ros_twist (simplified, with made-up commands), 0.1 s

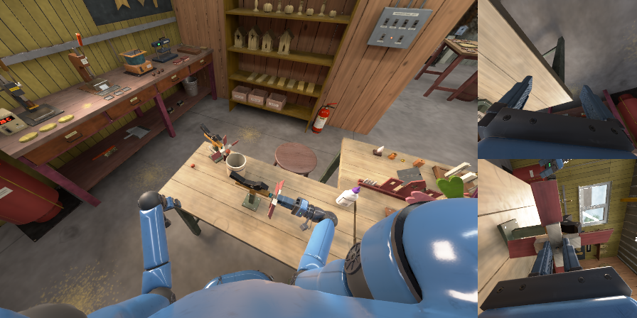R 423 -265 163, 58 81 -1, -2 2 100, 23. L 490 278 111, 29 4 -96, -20 98 -2, 94. Base. Camera 107 -13 877, 64 -11 -76, -17 -99 0

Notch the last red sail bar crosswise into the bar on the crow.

right_twist: {linear: {x: 0.001, y: 0.004, z: 0.003}, angular: {x: 0.00, y: 0.00, z: 0.00}}
right_gripper: {position: 0.033}
left_twist: {linear: {x: 0.000, y: 0.000, z: 0.000}, angular: {x: 0.00, y: 0.00, z: 0.00}}
left_gripper: {position: 0.094}
cmd_vel: {linear: {x: 0.000, y: 0.000}, angular: {z: 0.00}}
